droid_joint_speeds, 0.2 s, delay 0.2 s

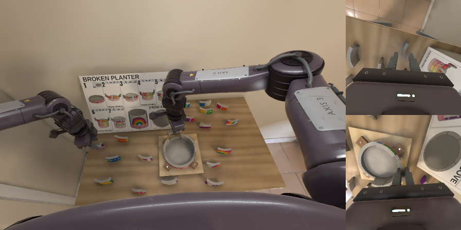R joints 87 17 -108 89 -71 -3 58, 457 -38 97, 0 0 -100, 97 25 0, 10. L joints 90 61 -119 99 -61 -5 46, 434 338 64, 0 1 -100, 99 16 0, 30. Torso joints 820. Base. Camera 128 -3 700, 57 -5 -82, -8 -100 0

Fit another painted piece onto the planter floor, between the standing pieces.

[-0.04, -0.02, -0.02, -0.05, 0.04, -0.02, -0.03, 1.00, 0.00, 0.00, 0.00, 0.00, 0.00, 0.00, 0.00, 0.73, 0.000, 0.000, 0.000, 0.00]
